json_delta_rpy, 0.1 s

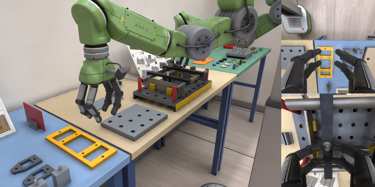R 421 -131 980, 0 0 -100, 0 100 0, 18, tips 18 -19 131, 18 15 131, -18 13 131, -18 -13 130. L 253 587 1048, 0 0 -100, 1 100 0, 36, tips 18 26 146, 18 -26 146, -18 -26 146, -18 26 146. Base. Camera -172 942 1322, 58 -72 -38, -78 -63 -1

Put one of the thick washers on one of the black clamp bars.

{"right": {"position": {"x": -0.1, "y": 0.7, "z": 0.9}, "grip": 0.16, "middle": {"middle_x": 0.0, "middle_y": 2.4, "middle_z": 0.7}, "ring": {"ring_x": 0.0, "ring_y": -2.6, "ring_z": -0.1}}, "left": {"grip": 0.29}}
